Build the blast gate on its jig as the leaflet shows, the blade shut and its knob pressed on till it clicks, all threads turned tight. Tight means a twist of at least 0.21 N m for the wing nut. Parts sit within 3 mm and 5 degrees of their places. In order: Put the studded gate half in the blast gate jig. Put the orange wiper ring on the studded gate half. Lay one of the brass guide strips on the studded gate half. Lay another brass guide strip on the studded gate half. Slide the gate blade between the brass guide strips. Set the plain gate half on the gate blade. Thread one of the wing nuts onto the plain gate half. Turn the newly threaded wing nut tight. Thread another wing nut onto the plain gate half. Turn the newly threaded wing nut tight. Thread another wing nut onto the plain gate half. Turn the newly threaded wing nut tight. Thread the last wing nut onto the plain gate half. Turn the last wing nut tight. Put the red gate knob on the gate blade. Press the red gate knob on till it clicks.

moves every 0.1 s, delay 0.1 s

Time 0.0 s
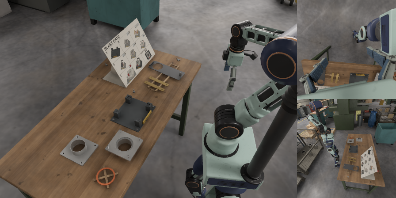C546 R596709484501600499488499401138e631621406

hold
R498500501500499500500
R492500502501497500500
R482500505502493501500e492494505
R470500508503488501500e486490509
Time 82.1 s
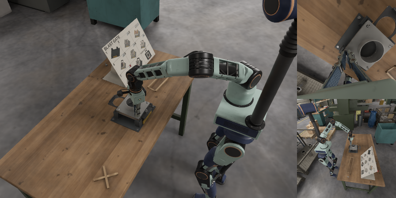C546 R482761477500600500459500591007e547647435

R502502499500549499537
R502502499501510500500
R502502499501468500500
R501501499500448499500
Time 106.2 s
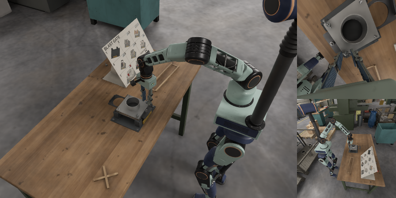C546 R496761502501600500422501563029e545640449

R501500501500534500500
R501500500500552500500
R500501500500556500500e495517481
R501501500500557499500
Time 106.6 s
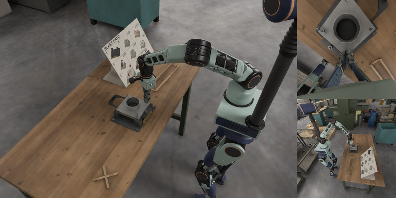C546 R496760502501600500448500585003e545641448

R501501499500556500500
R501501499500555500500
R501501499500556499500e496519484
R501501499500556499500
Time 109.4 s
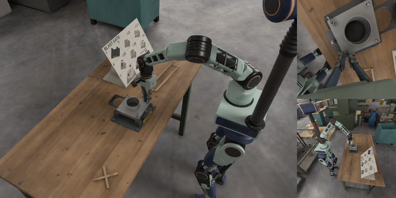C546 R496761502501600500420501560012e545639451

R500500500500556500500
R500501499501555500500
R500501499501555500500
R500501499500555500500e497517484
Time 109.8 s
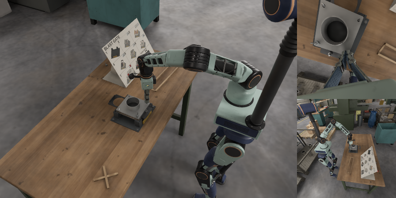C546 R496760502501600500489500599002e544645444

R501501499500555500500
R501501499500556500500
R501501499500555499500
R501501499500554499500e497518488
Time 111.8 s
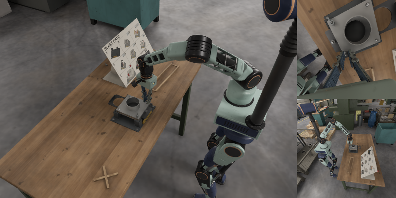C546 R496761502501600500425501567008e545639451

R500500500500555500500
R500500500500556500500
R501500499500556500500e496518482
R501500499500555500500
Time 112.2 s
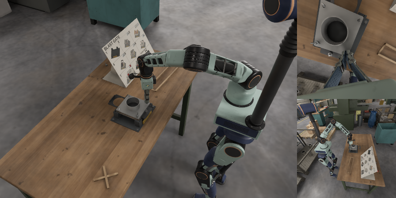C546 R496761502501600500499500600002e544645444

R501500499500556499500
R501501499500556499500
R501501499500555499500
R501501499500556499500e497518488
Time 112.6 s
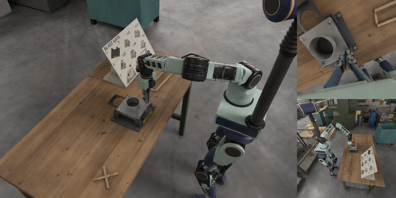C546 R496760502501600500573499568002e542652438

R501501499500552499500
R501501499500531499500
R501501499500511500500
hold
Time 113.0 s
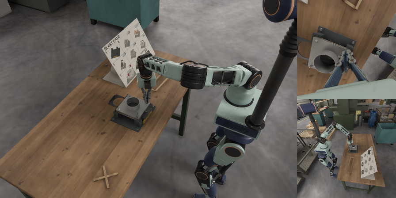C546 R496760502501600500599499514002e541658434

hold
R500501498500476499537
R500500499500453499500e502489506
R500500500500445500500
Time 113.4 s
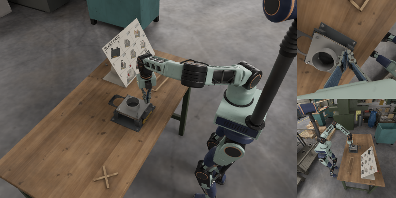C546 R496761502501600500593499536009e541657435

R500500500500444501500
R500500500500444500500e503485511
R500500500500445500500
R499499500500446500500
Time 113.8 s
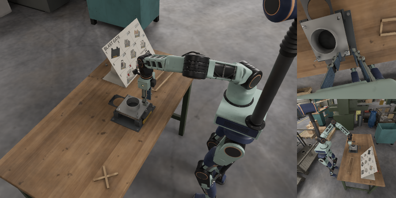C546 R496761502501600500534499594043e543650439

R500499501500445500500e503485513
R500500501500445500500
R500500500500445500460
R500499500500445500460
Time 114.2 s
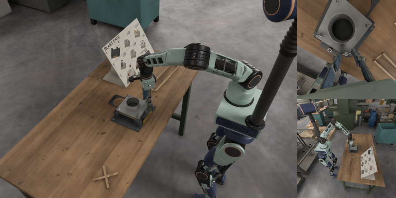C546 R496761502501600500453500588043e544644445

R500499500500453500460e503489514
R500500500500491500464
R500500500499532500500
R500500500500552500500
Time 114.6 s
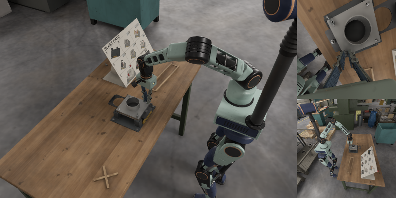C546 R496761502501600500425501566007e545640450

R500500500500556500500e496517481
R500500499500555500500
R500500499500555500500
R500500499500556500500
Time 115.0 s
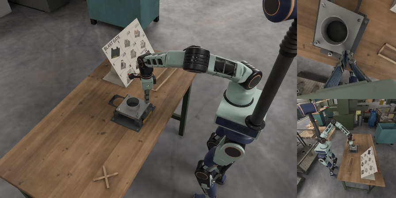C546 R496761502501600500499500600002e543646443

R500500499500556500500e497518485
R500500499500555500500
R501500499501555499500
R501500499500556499500
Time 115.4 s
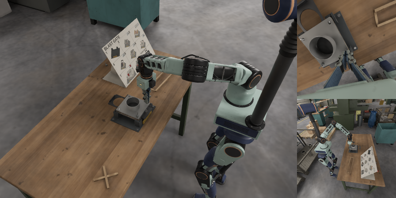C546 R496761502501600500573499568002e542653437

R501500499500548500537
R501500499500509500500e499505497
R500500500500468500500
R499500501500449500500
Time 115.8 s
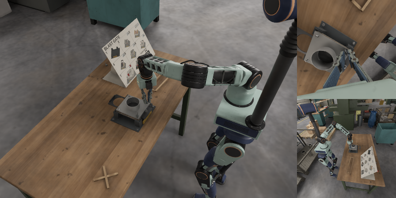C546 R496760502501600500595499530014e542657434

R500500501500445500500
R500500500500445500500e503486510
R500500500500445500500
R500499500500444500500
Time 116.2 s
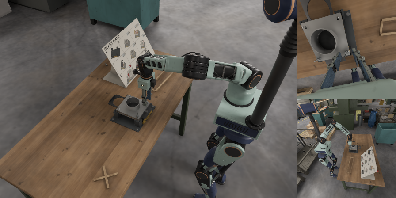C546 R496761502501600500534499594043e543651439

R500499500500445500500
R500500500500445500500e503486513
R500500500500446500460
R500500501500444500460
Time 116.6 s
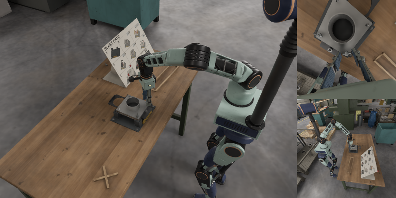C546 R496761502501600500463500593043e544644445

R500499501500452500460
R500499500500491500467
R500500500500533500500e497510488
R500500500500552500500
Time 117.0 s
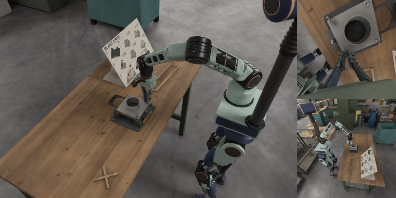C546 R496761502501600500425501567003e545640450

R500500500500556500500
R500500500500557500500e497517482
R500500499500556500500
R500500499501554500500
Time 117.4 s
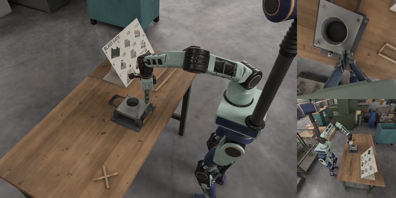C546 R496761502501600500499500600002e543646443

R501500499501555500500
R501501499500556500500e497517486
R501501499500555500500
R501501499500555500500
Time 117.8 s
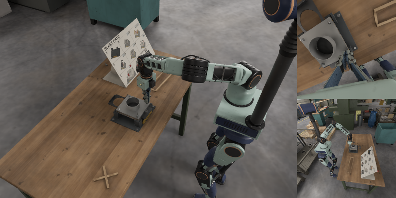C546 R496761502501600500567499575002e542653437

R501501499500551499500
R501501499500531499500e498511494
R501501499500512500500
R501501499500502500500
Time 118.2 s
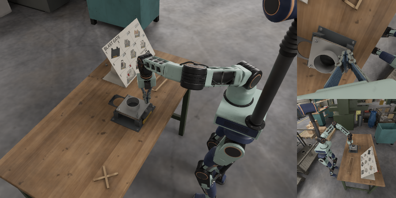C546 R496761502501600500599499514002e541659434

hold
R500501499500495499537
R500501499500476500500
R500500499500455500500
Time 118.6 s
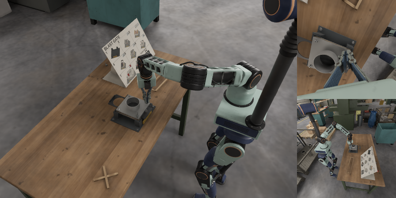C546 R495761502501600500598499521007e541659434

R501500500500447500500e503486508
R500500501500445500500
R500499501500445500500
R500499500500446500500e503485511
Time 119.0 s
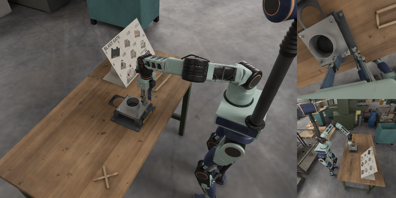C546 R496761502501600500553499585043e542653437

R500500500500445500500
R500500500500444500500
R500499500500445500500e503486514
R500499500500446500460
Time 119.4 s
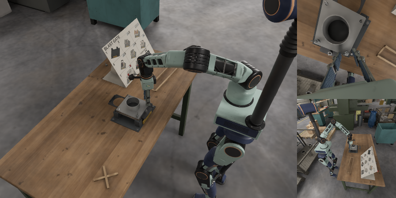C546 R496761502501600500473500596043e544646443

R499500500500445500460
R499500501500452500460
R500500500500491500464
R500500500500534500500e497510488
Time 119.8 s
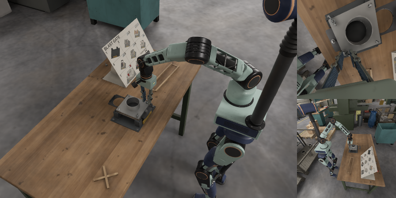C546 R496761502501600500417501556020e545640450

R500500500500552500500
R500500500500555500500
R500500499500556500500e497517482
R500500499501556500500
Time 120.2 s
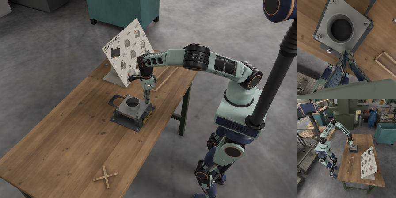C546 R496761502501600500478501598002e544645445

R501500499501555500500
R501500499500556500500
R501500499500555500500e497516488
R501500499500556500500
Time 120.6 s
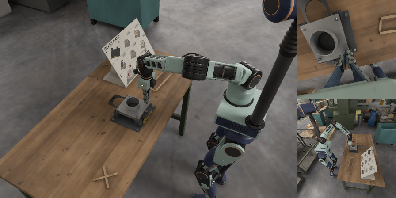C546 R496761502501600500549499587002e542651438

R501500499500555500500
R501500499500547500537e498515491
R501500499500509499500
R500500499500468499500
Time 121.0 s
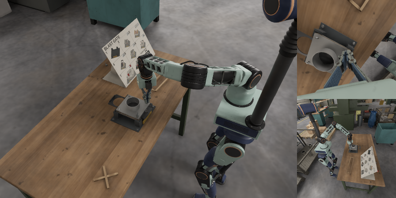C546 R496761502501600500597499525007e541658434

R499500501500449500500
R500500501500445500500e502486509
R500499500500445500500
R500500500500444500500
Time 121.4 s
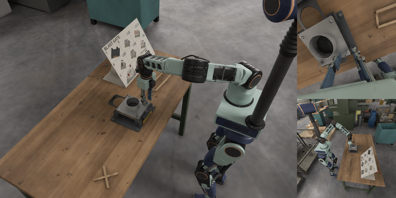C546 R496761502501600500554499584043e542653437

R500500501500445500500e503485513
R500499500500445500500
R500499500500445500500
R500500501500445500460e503486515
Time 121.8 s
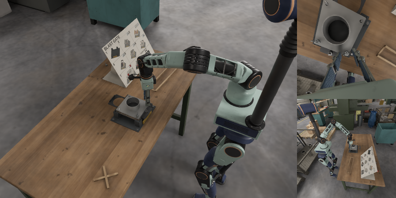C546 R496761502501600500483500598043e544646443

R500500500499446500460
R500499500500452500460
R500499500500492500500
R500500500500533500500e497510488
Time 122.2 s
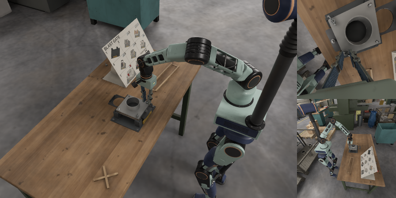C546 R496761502501600500417501555015e545640449

R500500500500552500500
R500500500500555500500
R500500499500557500500
R500500499501556500500e497518482
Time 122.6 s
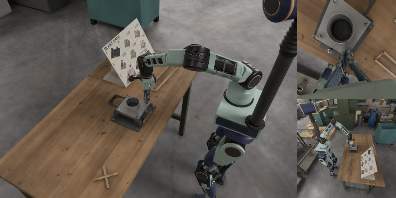C546 R496761502501600499478501598002e544645444

R500500499501555500500
R500501499500555500500
R501501499500555500500e497517488
R501501499500556500500
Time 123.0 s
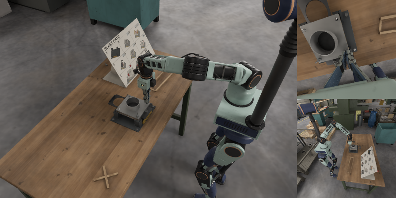C546 R496761502501600500558500582002e542652438

R501501499500556499500
R501501499500551499500e497516490
R501501499500532499500
R501501499500511500500
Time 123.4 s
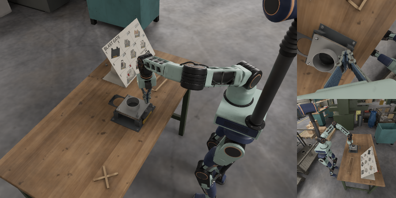C546 R496761502501600501598499518002e541659433

R501501499500502500500
hold
R500501499500495499537
R500501499500476500500
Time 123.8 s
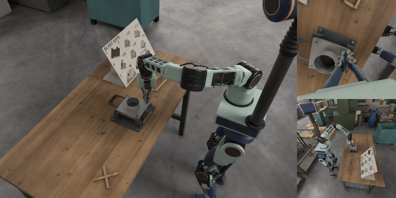C546 R496761502501600501599499514003e541660433

R500500500500456500500
R501499501500447500500e502486509
R500499501500444500500
R500500500500444500500
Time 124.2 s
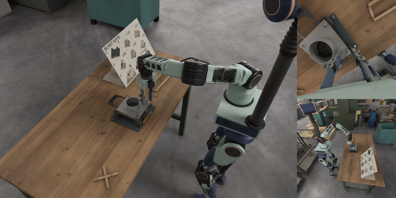C546 R496761502501600500570499572043e542655436

R500500500500445500500
R500499500500444500500e503486512
R500499500500446500500
R499500500500445500500
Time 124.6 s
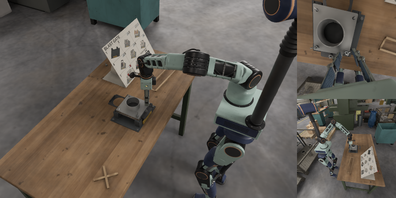C546 R496761502501600500493500600043e543648441

R500500501500446500460
R500499501500446500460e503486515
R500499500500450500460
R500500500499480500500
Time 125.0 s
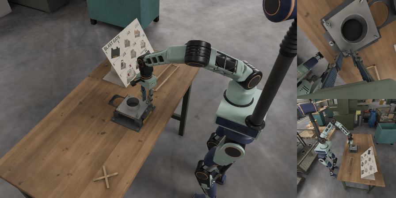C546 R496761502501600500422501562026e545642447

R499500499499510500500
R500500500500524500500
R500499500500527500500e499508489
R500499500500528500500
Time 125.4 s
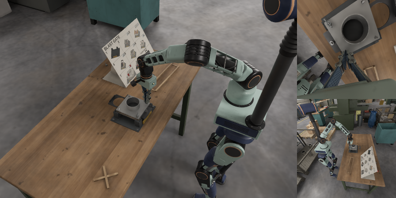C546 R496761502501600500430501571003e545641448

R500499500500527500500
R500499500500527500500
R500500499500526500500
R500500499501517500500
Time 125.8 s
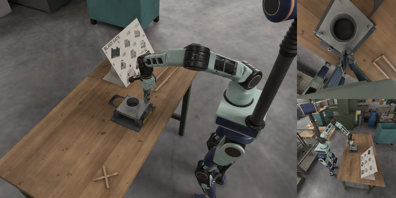C546 R496761502501600500462501593002e544645445

hold
R500500500500502500500
hold
R500500500500502500537
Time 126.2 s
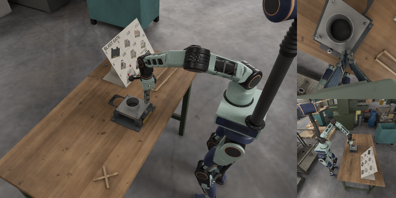C546 R496761502501600500471500596002e544646443

hold
hold
hold
hold
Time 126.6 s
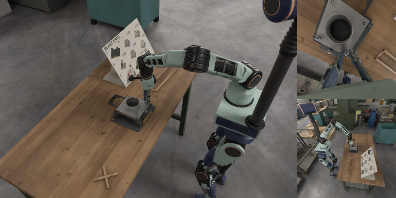C546 R496761502501600500472500596026e544646443

hold
R500498500
R500490500
R500482500
